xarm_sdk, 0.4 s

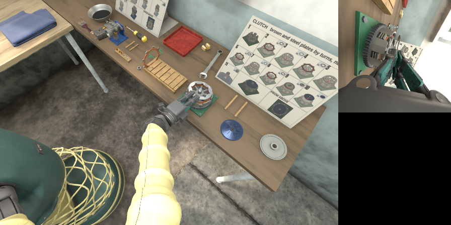R 813 -261 89, 98 8 -20, 19 2 98, 1. Base. Camera 507 -465 691, 27 33 -91, 74 -67 -2
arm.set_servo_cartesian([812.6, -261.5, 88.8, 101.3, 0.0, 94.8])
arm.set_gripper_position(11)
base.move(0.0, 0.0, 0.0)

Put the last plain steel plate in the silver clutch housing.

arm.set_servo_cartesian([812.3, -261.3, 76.9, 101.2, 0.0, 94.8])
arm.set_gripper_position(0)
base.move(-0.1, 0.0, 0.0)
